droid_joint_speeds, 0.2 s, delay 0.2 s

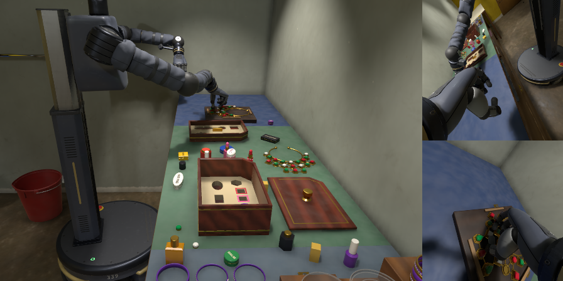R joints 62 -7 -81 61 32 -55 45, 592 178 811, 5 2 -100, 86 51 6, 8, tips 17 30 106, 18 61 109, 7 45 62, -10 42 56, -22 41 51. L joints 77 83 -85 95 128 -80 -90, 406 393 938, -1 -5 -100, 10 99 -5, 16, tips 17 -25 106, 17 -69 107, 6 -43 74, -10 -40 66, -22 -39 60. Torso joints 679. Base. Camera 144 -1320 1290, 24 89 -39, 97 -26 2

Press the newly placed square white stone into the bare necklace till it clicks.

[0.00, 0.00, 0.00, 0.00, 0.00, 0.00, 0.00, 0.89, 0.000, 0.000, 0.000, 0.000, 0.000, 0.000, 0.000, 0.002, 0.014, 0.001, -0.001, 0.008, -0.003, 0.002, 0.006, 0.00, 0.00, 0.00, 0.00, 0.00, 0.00, 0.00, 0.83, 0.000, 0.000, 0.000, 0.000, 0.000, 0.000, 0.000, 0.000, 0.000, 0.000, 0.000, 0.000, 0.000, 0.000, 0.000, 0.000, 0.000, 0.000, 0.00]
